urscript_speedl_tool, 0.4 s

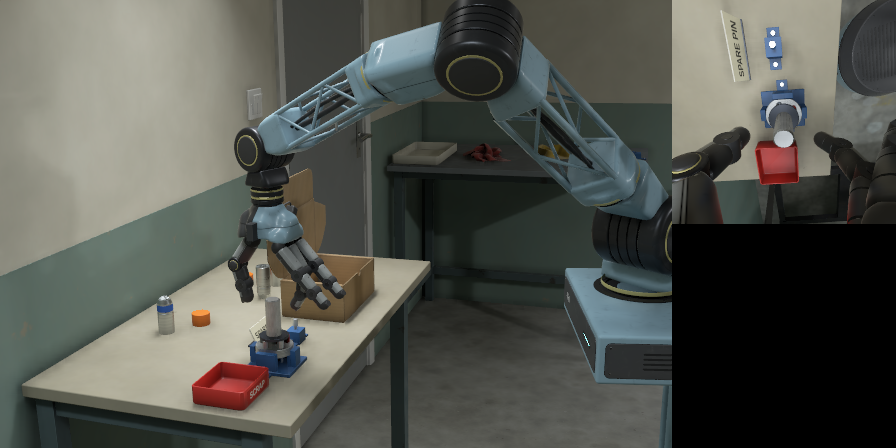R -132 499 1462, 0 100 0, 89 0 -45, 82, tips 0 -56 176, 30 124 158, 0 49 178, -30 124 158. Camera 641, -1 24 97, 100 3 0

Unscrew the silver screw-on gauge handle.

speedl(in_tool([0.000, -0.001, 0.033, 0.00, 0.00, 0.04]), a=5)
rq_move(167)
set_thumb([0.000, 0.030, 0.000])
set_index([0.000, 0.000, 0.000])
set_middle([0.000, -0.033, 0.000])
set_ring([0.000, 0.000, 0.000])
